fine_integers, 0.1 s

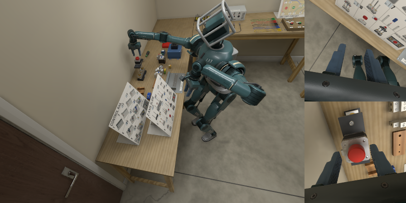R 526 -503 1087, 0 0 -100, -84 54 0, 53. L 381 217 1160, 30 -6 -95, -19 -98 0, 35. Base. Camera 717 807 1912, -11 -64 -76, -92 35 -16
52619,-50282,108696,15017,-27553,-39,5253,38115,21747,115957,30572,-2906,4826,3502,0,0,0

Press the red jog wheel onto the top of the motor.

50375,-53708,109652,15010,-27560,-55,5253,38093,21670,115969,30577,-2911,4830,3502,-8,7,2
